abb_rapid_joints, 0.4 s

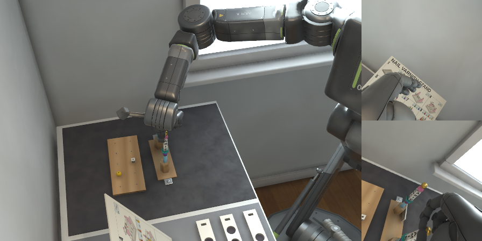R joints 72 58 -86 89 75 -116 171, 387 -431 156, 0 -1 -100, -76 -65 1, 0, tips 18 38 104, 21 51 105, 6 45 62, -10 43 56, -22 42 51. L joints 32 29 -11 105 83 -56 51, 512 106 386, -5 -98 -17, -100 5 1, 96, tips 15 12 123, 21 -106 124, 4 -106 125, -13 -107 122, -28 -104 102. Torso joints 353. Base. Camera 944 234 1088, -48 -51 -71, -73 69 0
T_ROB_R: MoveAbsJ [72.1,57.9,-85.5,89.3,74.5,-115.7,171.0], vmax, fine, tool0;
T_ROB_R: g_MoveTo 0.0;
T_ROB_R: Set_thumb [18.0,38.3,103.9];
T_ROB_R: Set_index [21.4,51.5,104.7];
T_ROB_R: Set_middle [6.5,44.7,62.2];
T_ROB_R: Set_ring [-10.1,42.7,55.9];
T_ROB_R: Set_little [-21.8,41.7,51.0];
T_ROB_L: MoveAbsJ [31.5,29.5,-10.5,104.8,82.8,-56.2,51.1], vmax, fine, tool0;
T_ROB_L: g_MoveTo 96.0;
T_ROB_L: Set_thumb [15.0,12.0,123.1];
T_ROB_L: Set_index [21.1,-105.6,124.2];
T_ROB_L: Set_middle [4.0,-106.2,125.3];
T_ROB_L: Set_ring [-12.6,-106.9,121.5];
T_ROB_L: Set_little [-28.1,-104.4,102.2];
Set_torso [352.9];
Set_base [0.0,0.0,0.0];

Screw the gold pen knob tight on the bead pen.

T_ROB_R: MoveAbsJ [71.7,57.8,-84.7,88.1,76.0,-115.8,172.3], vmax, fine, tool0;
T_ROB_R: Set_thumb [19.6,45.0,100.1];
T_ROB_R: Set_index [20.4,45.5,102.7];
T_ROB_R: Set_middle [6.5,44.7,62.1];
T_ROB_R: Set_ring [-10.6,42.2,56.4];
T_ROB_R: Set_little [-21.1,40.9,51.7];
T_ROB_L: MoveAbsJ [31.5,29.5,-10.5,104.9,82.9,-56.2,51.1], vmax, fine, tool0;
Set_base [0.0,-0.1,0.0];
